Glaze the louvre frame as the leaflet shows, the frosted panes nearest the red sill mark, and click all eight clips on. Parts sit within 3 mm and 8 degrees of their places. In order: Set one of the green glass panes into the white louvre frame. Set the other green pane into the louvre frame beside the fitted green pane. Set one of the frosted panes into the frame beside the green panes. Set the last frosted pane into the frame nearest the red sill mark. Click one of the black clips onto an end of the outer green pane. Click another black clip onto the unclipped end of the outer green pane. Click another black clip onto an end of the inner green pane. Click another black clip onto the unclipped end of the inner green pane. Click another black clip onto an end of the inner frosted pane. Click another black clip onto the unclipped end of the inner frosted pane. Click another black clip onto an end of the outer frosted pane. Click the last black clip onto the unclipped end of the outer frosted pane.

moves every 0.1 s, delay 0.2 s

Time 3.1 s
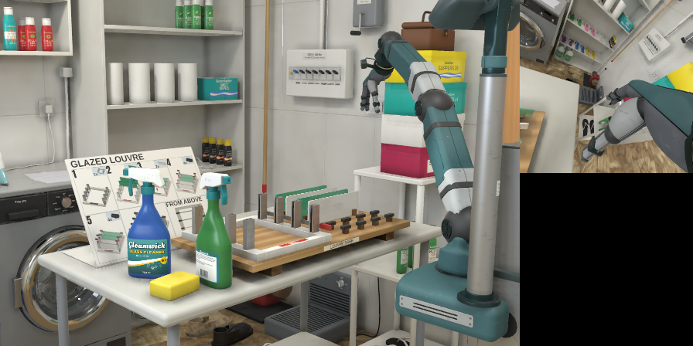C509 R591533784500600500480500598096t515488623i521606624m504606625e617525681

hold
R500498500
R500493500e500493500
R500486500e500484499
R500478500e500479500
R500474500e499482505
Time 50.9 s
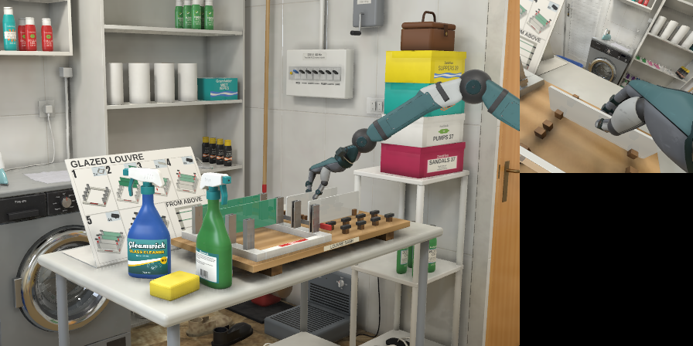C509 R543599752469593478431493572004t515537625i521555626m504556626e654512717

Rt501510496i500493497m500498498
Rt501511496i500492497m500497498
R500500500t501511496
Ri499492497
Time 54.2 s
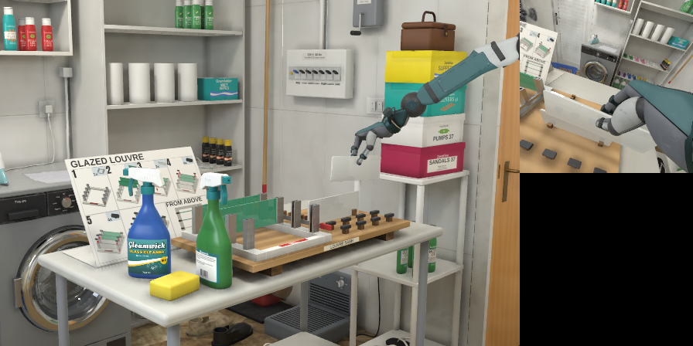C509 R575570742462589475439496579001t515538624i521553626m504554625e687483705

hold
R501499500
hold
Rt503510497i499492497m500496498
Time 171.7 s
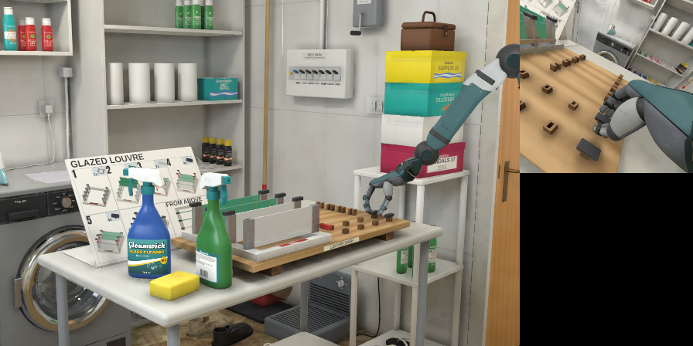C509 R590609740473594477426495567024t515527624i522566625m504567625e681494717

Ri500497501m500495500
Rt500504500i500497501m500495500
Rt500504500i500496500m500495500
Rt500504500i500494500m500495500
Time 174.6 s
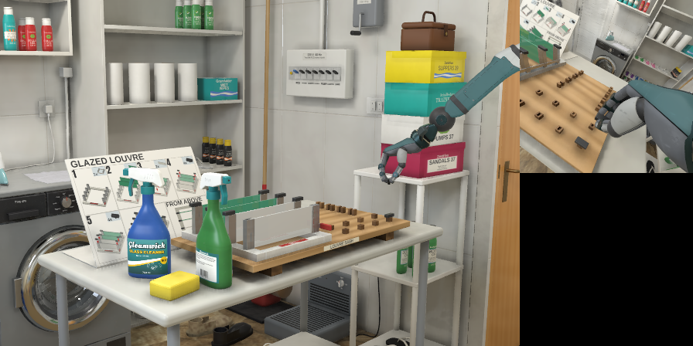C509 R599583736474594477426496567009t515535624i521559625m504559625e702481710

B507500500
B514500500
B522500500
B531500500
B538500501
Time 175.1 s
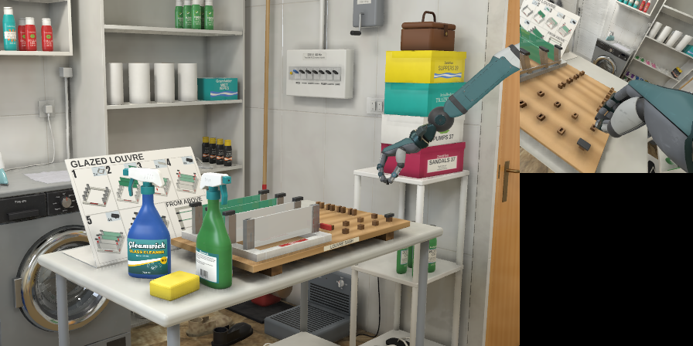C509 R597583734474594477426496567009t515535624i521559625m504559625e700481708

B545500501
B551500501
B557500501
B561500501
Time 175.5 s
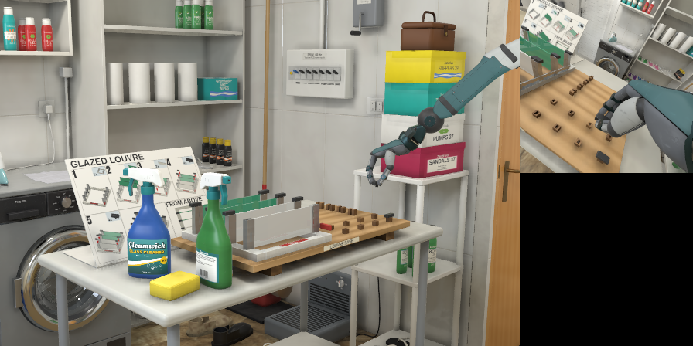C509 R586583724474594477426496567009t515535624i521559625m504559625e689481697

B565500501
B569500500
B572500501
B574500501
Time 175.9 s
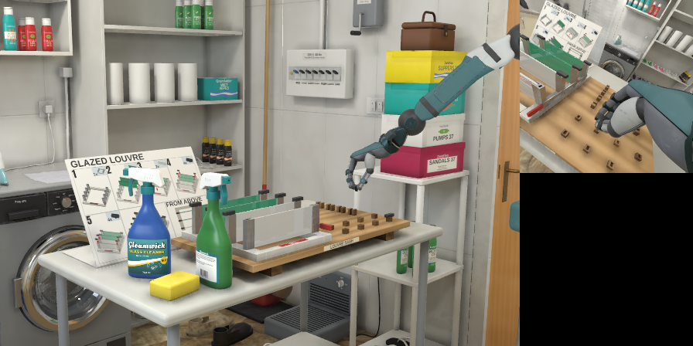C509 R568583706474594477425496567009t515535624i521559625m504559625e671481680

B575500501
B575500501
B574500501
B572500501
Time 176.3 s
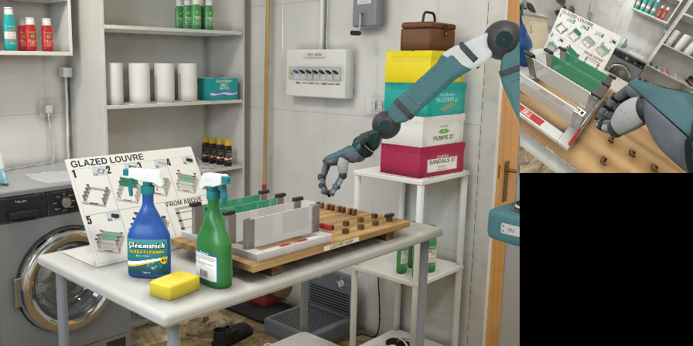C509 R546583685474594477425496566009t515535624i521559625m504559625e649481659

B569500500
B565500501
B561500501
B557500501
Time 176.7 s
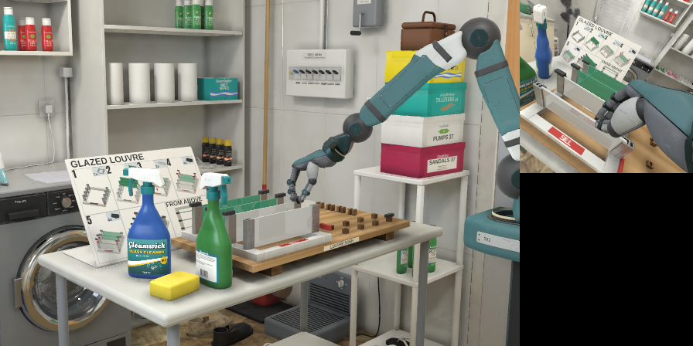C509 R524583663474594477425496566009t515535624i521559625m504559625e627481638

B551500500
B545500500
B538500500
B530500501
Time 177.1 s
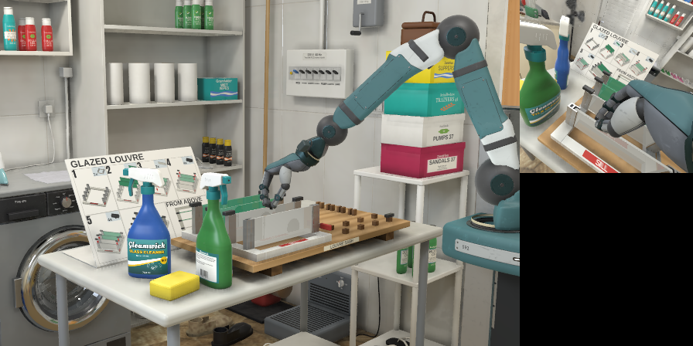C509 R506583646474594477425496566009t515535624i521559625m504559625e610481621

B522500501
B515500500
B508500500
hold
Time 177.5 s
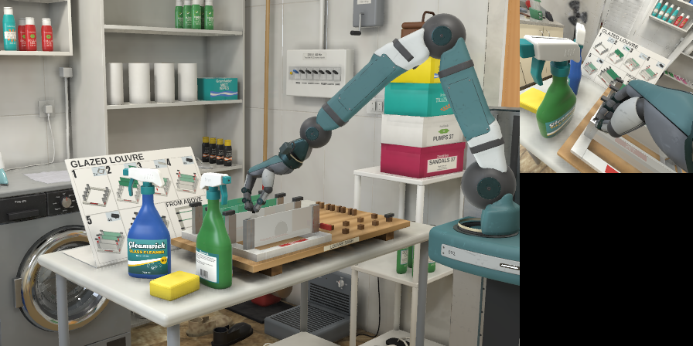C509 R497583637474594477425496566009t515535624i521559625m504559625e600481612

hold
R498503501499501501500
R495506501
R495507501499501500500
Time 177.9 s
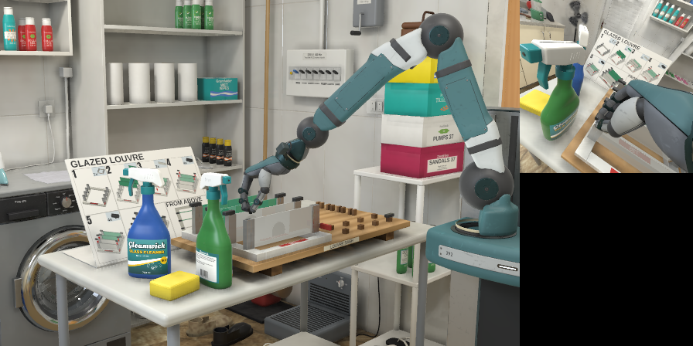C509 R495583636474594477425496566009t515535624i521559625m504559625e599481610

R497506501499501500500
hold
hold
hold
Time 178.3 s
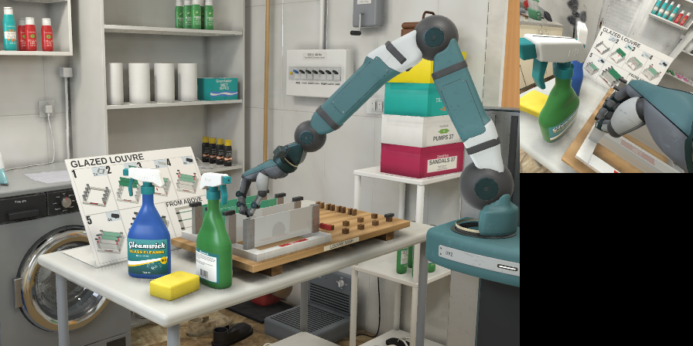C509 R494585636473593476426496567009t515535624i521559625m504559625e596483611

R499500500
R499501499
R499503499
R500503500
R500503500
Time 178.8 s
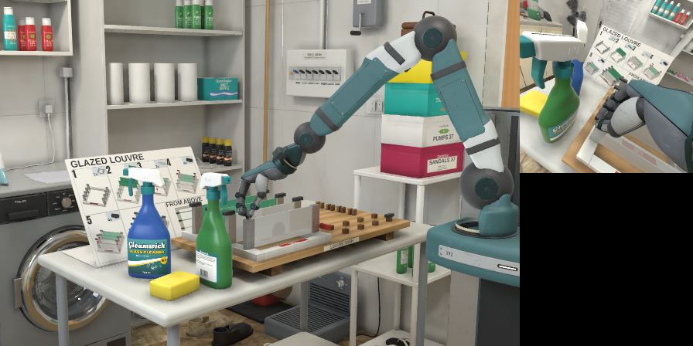C509 R493586636473593476426496567009t515535624i521559625m504559625e596483611

R500503500
hold
R500501500
hold
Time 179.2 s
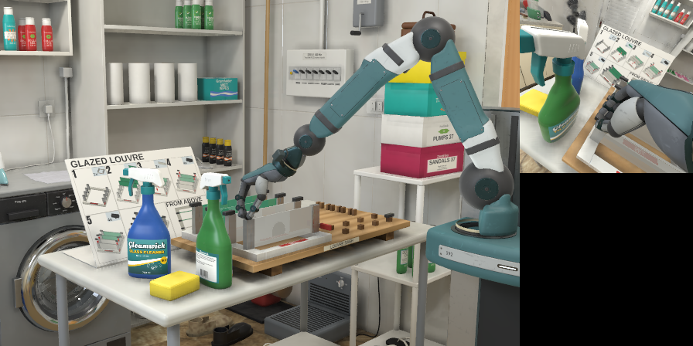C509 R493587636473593476426496567009t515535624i521560625m504559625e595483612

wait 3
R499500499
hold
hold
R500500500
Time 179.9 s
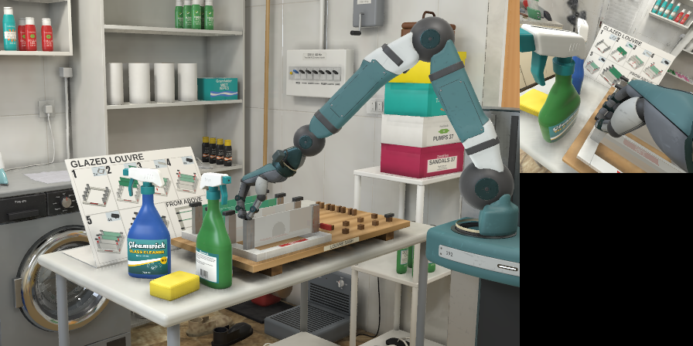C509 R493587636473593475426496567009t515535624i521560625m504559625e594483612

hold
Rt503520493i500487495m500493497
R500502500t503523491i499485494m500492497
R500504500
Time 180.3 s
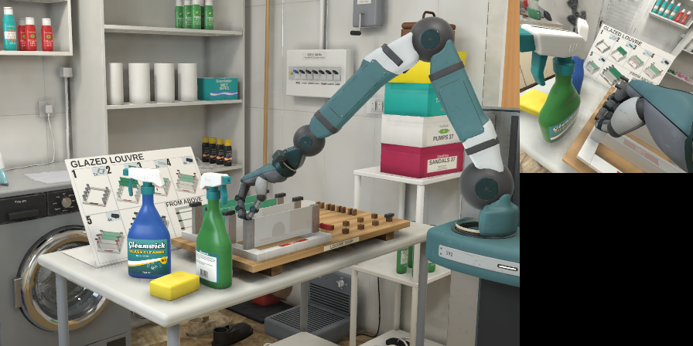C509 R493587636473593475426496567009t515535624i521559625m504559625e594483612

R500505500
R500506500
R500509500500500500500
R500511500
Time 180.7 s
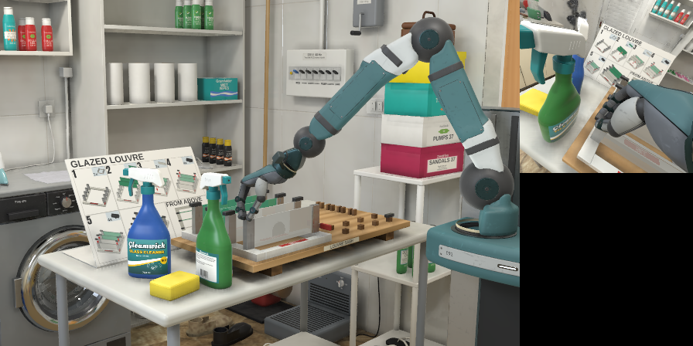C509 R493588636473593476426496567008t516536624i520559625m503558625e594483612

R500512500
R500512500
hold
R500510500
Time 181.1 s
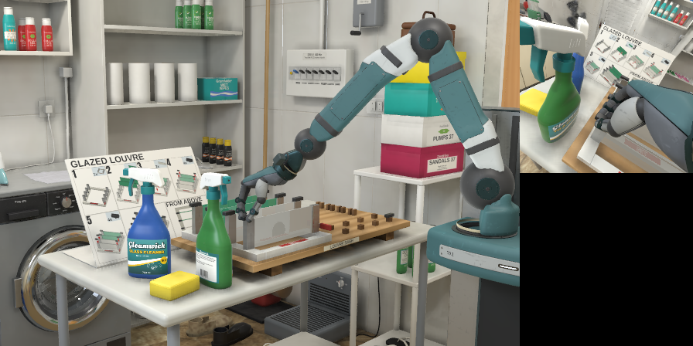C509 R493589636472593476426495567008t517536624i520559625m504558625e593484612

R500506500
R500503500
R500500500
R500497500
hold
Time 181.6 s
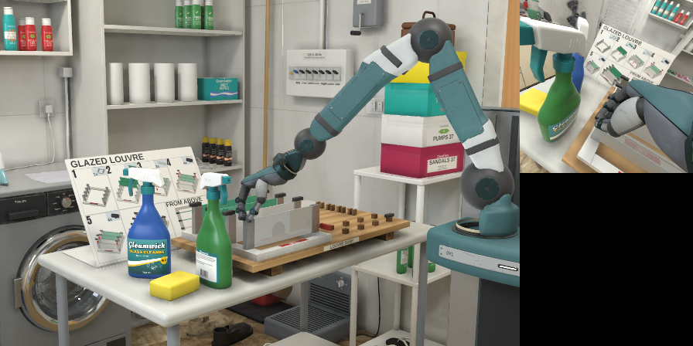C509 R493589636472593476426495567008t517536624i520559625m503558625e594484612

R500498500
hold
hold
R500500500
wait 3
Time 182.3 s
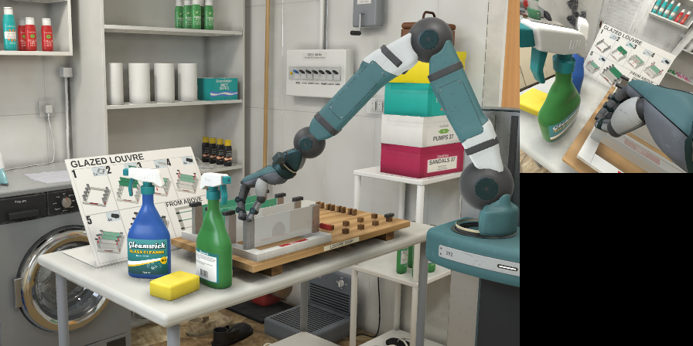C509 R493588636473593476426496567008t516535624i520559625m503558625e594484612

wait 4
Rt502517494i500489496m501494497
Rt501505498i500497499m500498499
Rt500499500i500501500m500501500
Rt500497500i500503500m500504500
Rt500495500i500505500m500506500
Rt500493500i500507500m500508500
Rt499495500i501504500m500505500
hold
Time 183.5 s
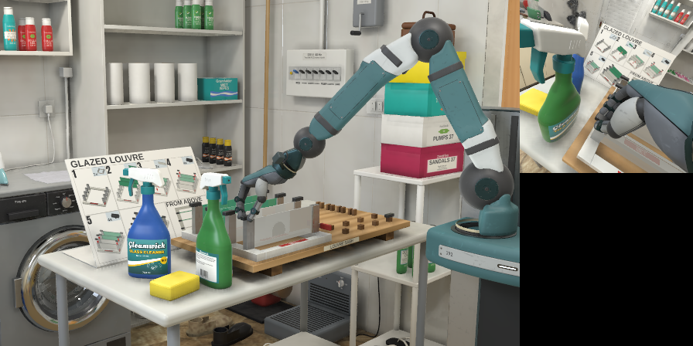C509 R493588636473593476426496567015t516532624i520562625m504562625e594483612

R500498500
R500488500
R503478500
R514479502501500499500
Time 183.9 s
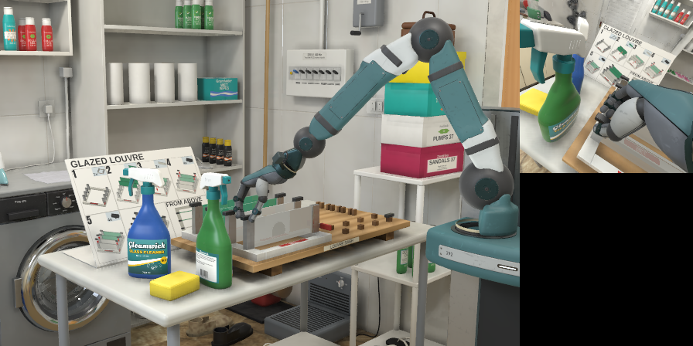C509 R493588636473593476426496567025t515527624i521566625m504567625e594483612

R525486505502500499500
R527495506502500499500
R522499505502500499500
R512501503
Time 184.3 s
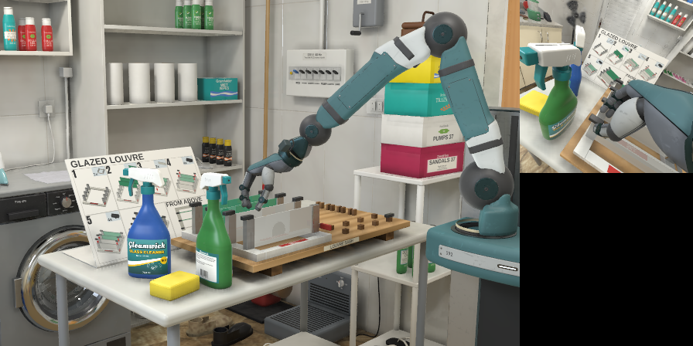C509 R498581637473594477426496567025t515527624i521566625m504567625e602480610

hold
R501501501500500499500
hold
hold
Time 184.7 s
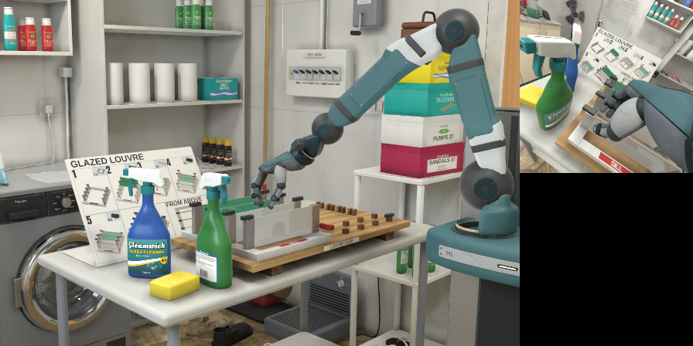C509 R504580638474594479426495567025t515527624i521566625m504567625e607479609

B495500500
B488500500
B479500500
B471500500
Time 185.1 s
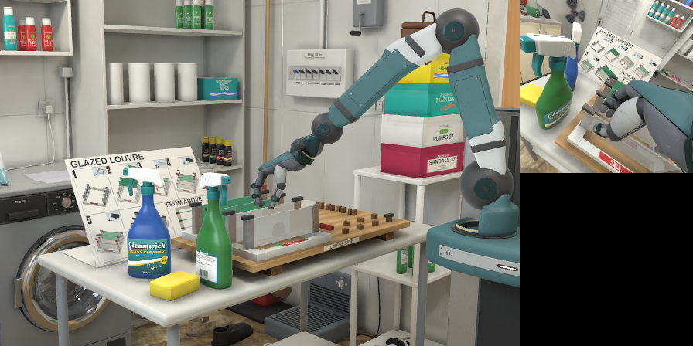C509 R505581638475594479426495567025t515527624i521566625m504567625e607479609

B463500500
B456500500
B450500500
B444500500
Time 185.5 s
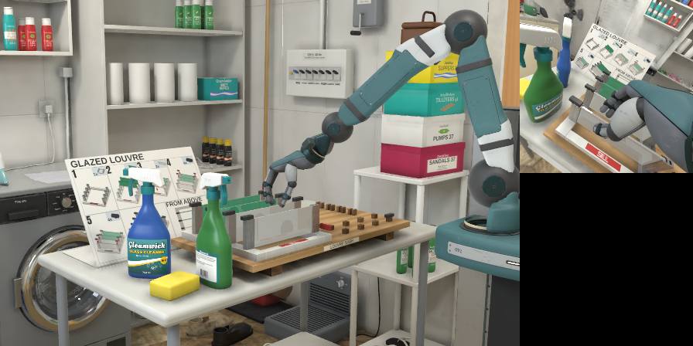C509 R513581646475594479426495567025t515527624i521566625m504567625e615479617

B438500500
B433500500
B430500500
B428500500
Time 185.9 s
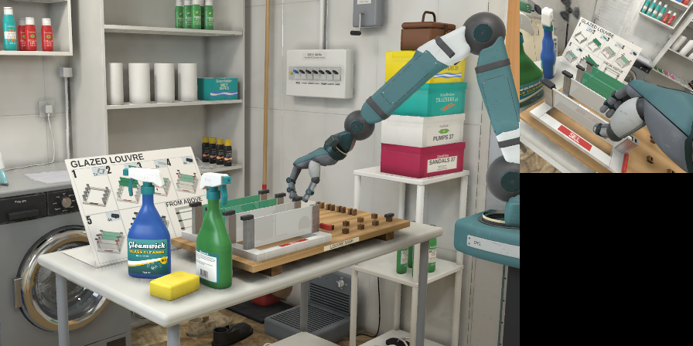C509 R529581662475594479426495567025t515527624i521566625m504567625e632479633

B426500500
B426500500
B426500500
B428500500
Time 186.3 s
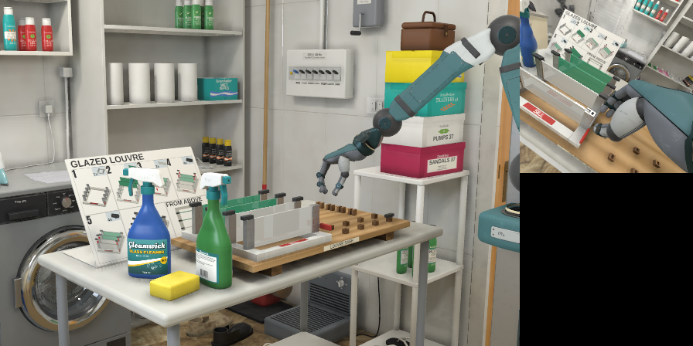C509 R551581683475594479426495567025t515527624i521566625m504567625e653479654

B430500500
B433500500
B438500500
B443500500
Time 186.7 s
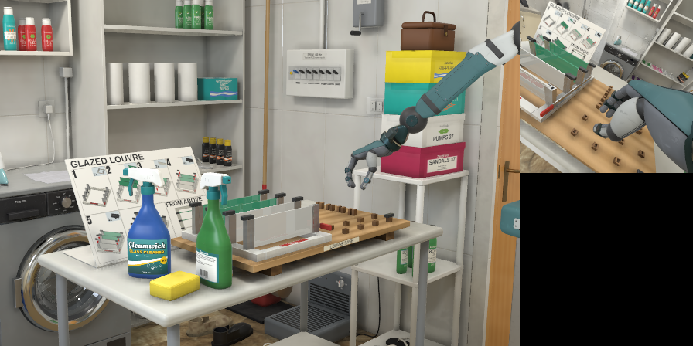C509 R573581704475594479426495567025t515527624i521566625m504567625e675479675

B449500500
B455500501
B463500501
B470500500
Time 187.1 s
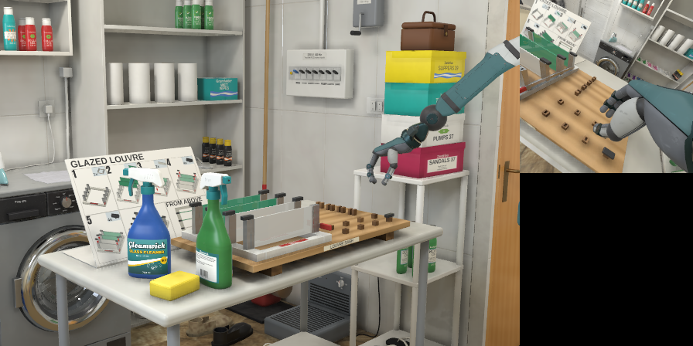C509 R590581721475594479426495567025t515527624i521566625m504567625e692479692

B478500500
B487500500
hold
hold
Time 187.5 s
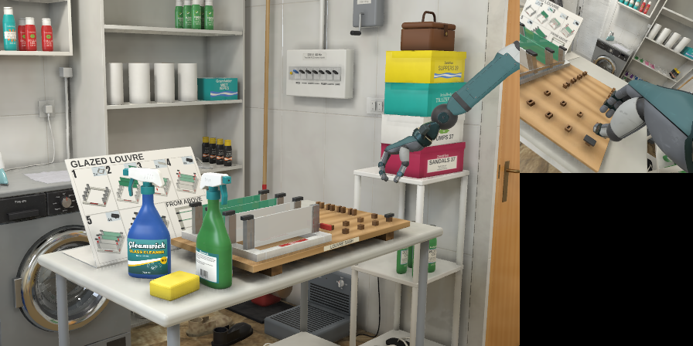C509 R600581731475594479426495567025t515527624i521566625m504567625e702479701

hold
hold
hold
hold
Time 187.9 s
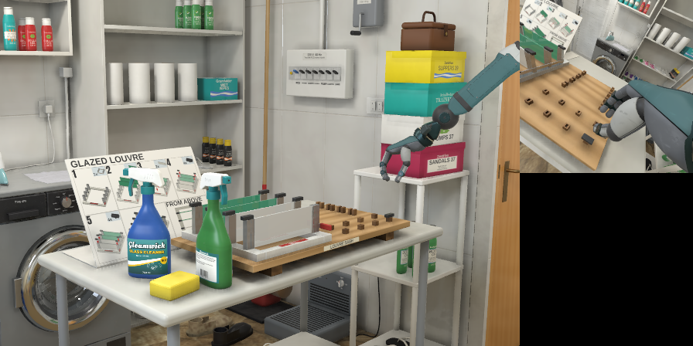C509 R600581731475594479426495567025t515527624i521566625m504567625e703479702

R499510499
R499521499
R498533499
R498538499500500501500
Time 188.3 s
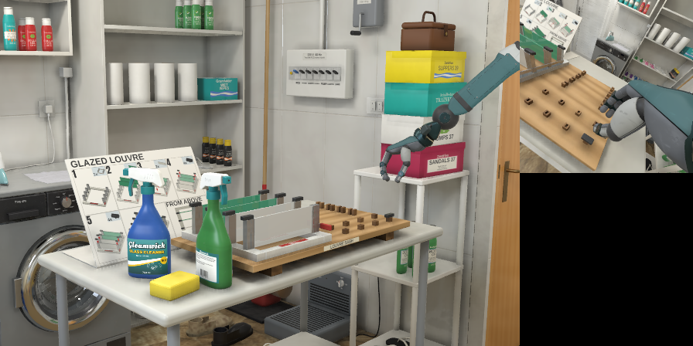C509 R600582731475594479426495567025t515527624i521566625m504567625e702479702

R498539498
R499536498
R499528499
R500521500
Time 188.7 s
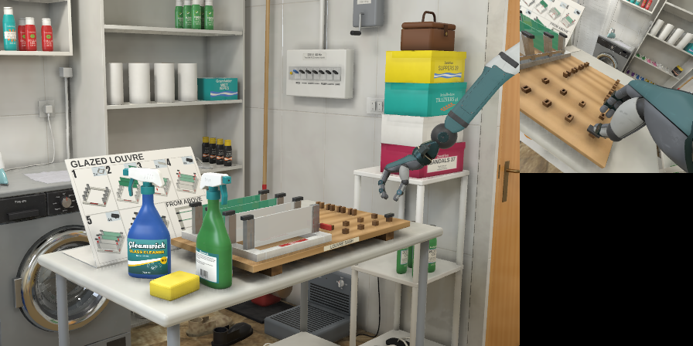C509 R600597730474594478426495567025t515527624i521566625m504567625e691483706

R500516500
R500513500
R500507500
hold
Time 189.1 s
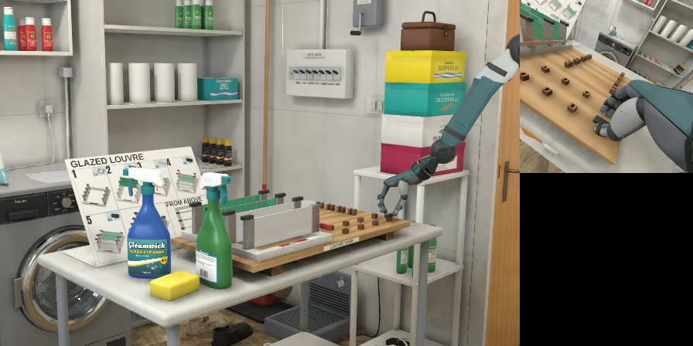C509 R599607730474594478426495567025t515527624i521566625m504567625e684487708

hold
R500500500t500505500i500496500m501495500
hold
Ri500496500m500495500
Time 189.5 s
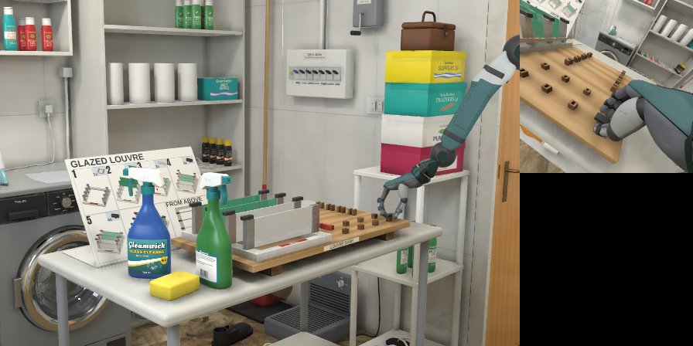C509 R599608730474594478426495567024t515527624i521566625m504567625e682488709

Rt500504500i500496500m500495500
Rt500503500i500496500m500495500
Rt500503500i500496500m500495500
Rt500499500i500499500m500499500
